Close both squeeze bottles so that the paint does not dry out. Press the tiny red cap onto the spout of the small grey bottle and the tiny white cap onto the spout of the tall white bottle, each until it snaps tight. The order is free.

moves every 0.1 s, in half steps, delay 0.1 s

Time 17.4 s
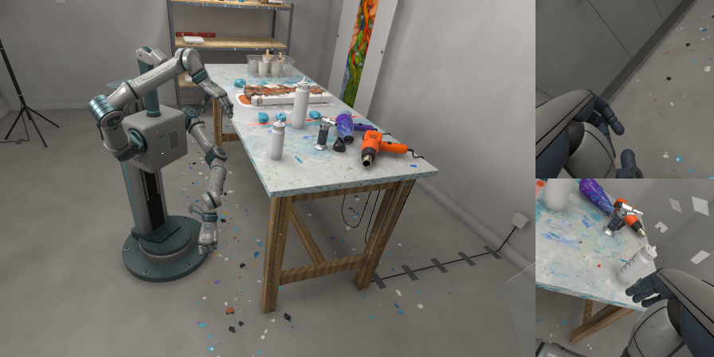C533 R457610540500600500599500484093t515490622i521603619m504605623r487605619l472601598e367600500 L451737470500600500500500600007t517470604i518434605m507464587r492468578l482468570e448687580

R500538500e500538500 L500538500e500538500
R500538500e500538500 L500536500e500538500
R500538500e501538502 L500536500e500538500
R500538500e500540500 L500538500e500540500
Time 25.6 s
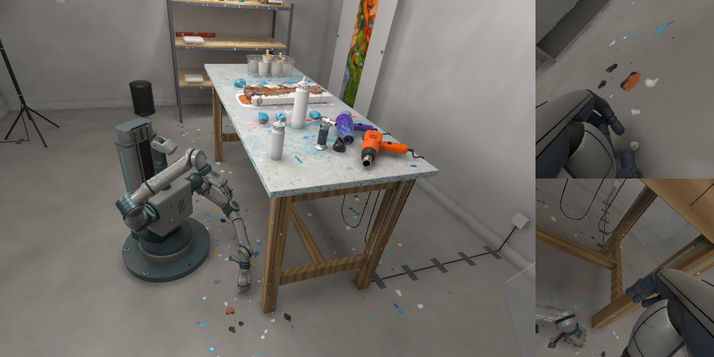C533 R457713541500600500599500484093t515490622i521603619m504605623r487605619l472601598e368705501 L488868519501600500501500600007t517470604i518434605m507464587r492468578l482468570e463806624

L498526501
L500518500
hold
L500506500
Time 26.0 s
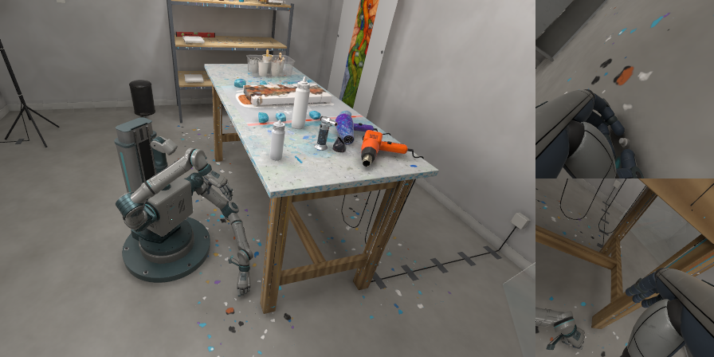C533 R457713541500600500599500484093t515490622i521603619m504605623r487605619l472601598e368705501 L487874519501600500501500600006t517470604i518435604m507464587r492468578l482468570e462808622

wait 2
L499500503t500495500i500504501
L499498503i500504500
L499498503
Lt500497500i501505499
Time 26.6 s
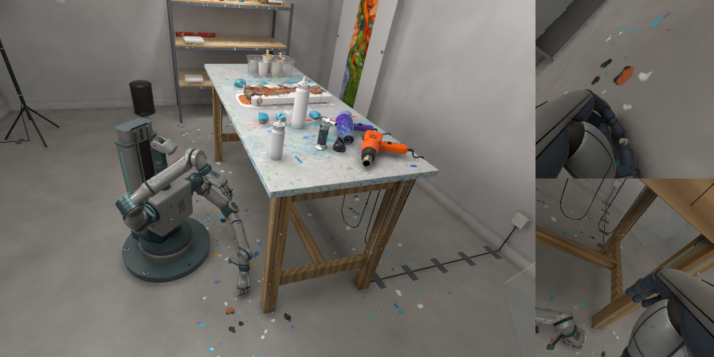C533 R457713541500600500599500484093t515490622i521603619m504605623r487605619l472601598e368705501 L487873519501600500501500600001t517467604i518438605m507464587r492468578l482468570e462808623

Li501505499
hold
Lt500498500i500505499
Lt500497500i500505499
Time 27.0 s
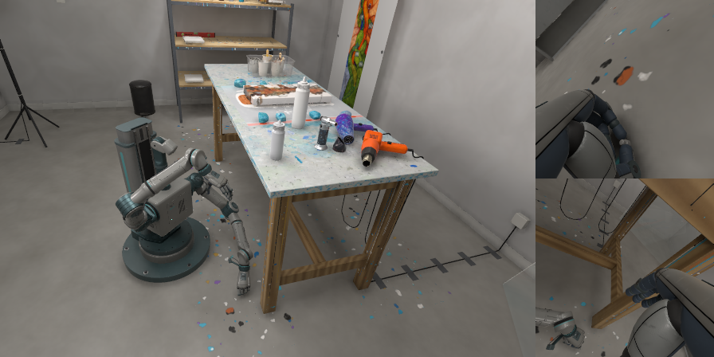C533 R457713541500600500599500484093t515490622i521603619m504605623r487605619l472601598e368705501 L487873519501600500501500600000t517464604i519443604m507464587r492468578l482468570e462808623

Lt500500499i500501499
Lt501498497i501502498m500500498r500501498l501500499
Lt501497497i501502498m500502496r500501496l501501496
Lt501496498i501504498m500502496l502501496
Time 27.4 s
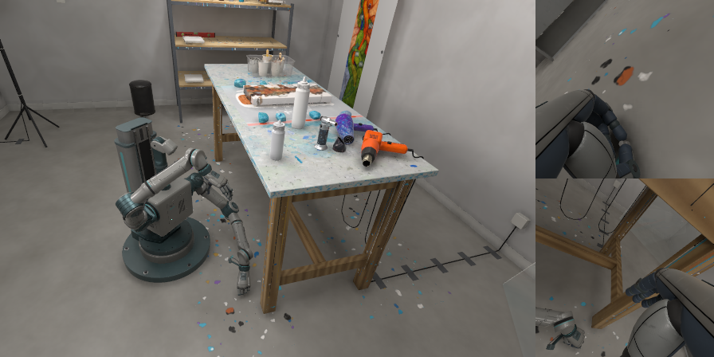C533 R457713541500600500599500484093t515490622i521603619m504605623r487605619l472601598e368705501 L487873519501600500501500600000t517464604i520444603m507464586r492469577l482468570e462808623

Lt500496498m500502496r500501496l502501496
Lt500498498i500504498m500502496r500501496l502500496
Lt500499499i500503499m500502496r500501496l501500497
Lm500501497r500501496l500500498
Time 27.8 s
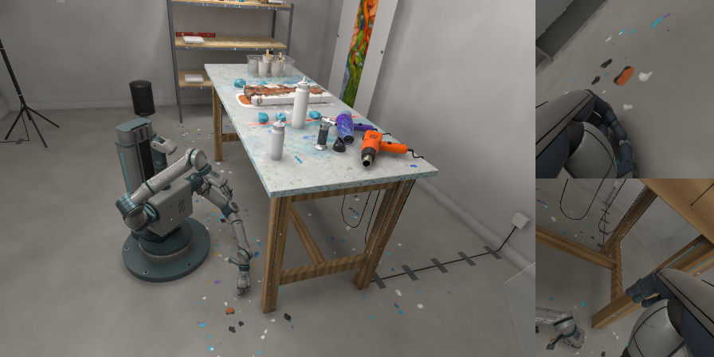C533 R457713541500600500599500484093t515490622i521603619m504605623r487605619l472601598e368705501 L487873519501600500501500600000t518463604i519444603m507467581r492470573l483469564e462808623

Li500502499r500500498
Lt500499500i500501500m500499501r500500501l500500501
Lt500501500i500499500
Lt500504501i500497500
